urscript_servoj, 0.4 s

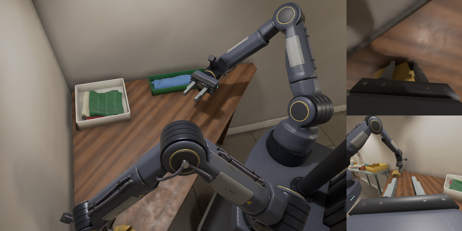R joints 37 46 24 104 58 67 -144, 468 -99 190, 13 99 0, 99 -13 0, 40. L joints -1 52 -53 82 30 51 -42, 479 455 23, -1 0 -100, 15 -99 0, 50. Torso joints 460. Base. Camera 233 518 889, 28 -56 -78, -87 -49 4
servoj([0.6515, 0.7976, 0.4205, 1.8183, 1.0113, 1.1666, -2.5063]) # right
rq_move(162) # right
servoj([-0.0148, 0.9130, -0.9213, 1.4372, 0.5173, 0.8839, -0.7401]) # left
rq_move(138) # left
set_torso([0.460])
set_base([0.000, 0.000, 0.0000])

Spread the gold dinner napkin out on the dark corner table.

servoj([-0.0007, 0.9278, -0.9067, 1.4381, 0.5250, 0.8634, -0.7460]) # left
